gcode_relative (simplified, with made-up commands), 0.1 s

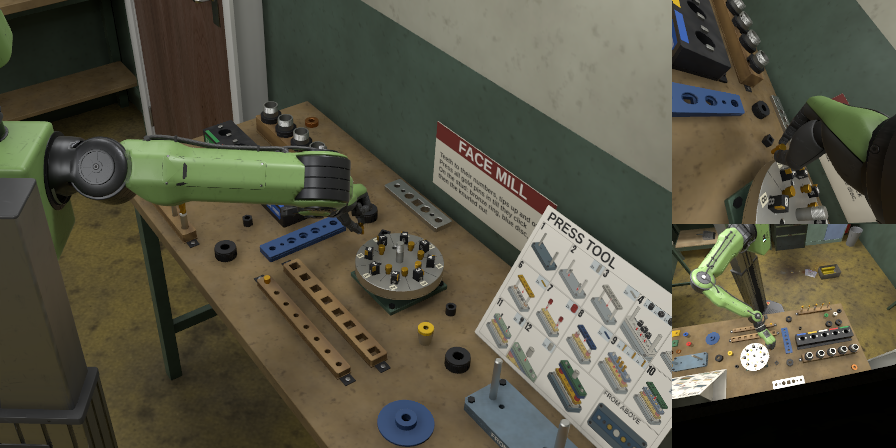R 423 -570 900, 11 -38 -92, 95 -25 21, 2, tips 15 34 124, 16 57 125, 7 45 63, -10 43 56. Base. Camera -1044 -579 2063, 78 3 -62, 4 -100 -1

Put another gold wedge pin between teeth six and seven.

G91 G1 X2.5 Y-8.1 Z-1.1 A1.9 B0.5 C3.5 S0.0
